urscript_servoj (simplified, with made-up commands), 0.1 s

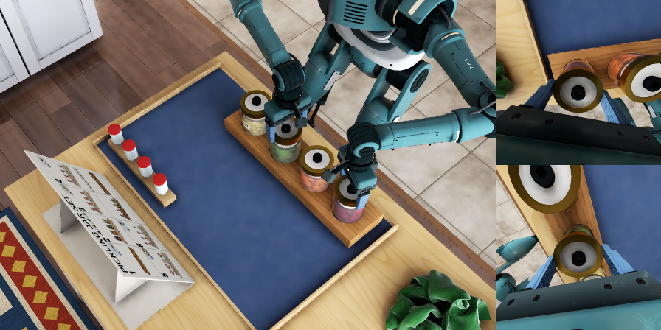R joints 103 -12 -104 68 -72 80 -6, 430 136 148, 0 0 -100, 99 -13 0, 84. L joints 96 72 -95 104 -88 90 11, 432 375 147, 0 0 -100, -36 -93 0, 83. Torso joints 369. Base. Camera 1124 849 1497, -34 -43 -84, -76 65 -2
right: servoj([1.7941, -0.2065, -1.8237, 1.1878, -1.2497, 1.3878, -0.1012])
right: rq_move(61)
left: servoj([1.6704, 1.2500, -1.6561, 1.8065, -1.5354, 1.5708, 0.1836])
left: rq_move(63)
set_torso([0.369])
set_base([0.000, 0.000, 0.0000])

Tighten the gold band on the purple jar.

right: servoj([1.8322, -0.2169, -1.8770, 1.1878, -1.1908, 1.3475, 0.3554])
right: rq_move(89)
left: servoj([1.6585, 1.2493, -1.6435, 1.8124, -1.5470, 1.5743, -0.2764])
left: rq_move(87)
set_base([0.000, 0.000, 0.0001])
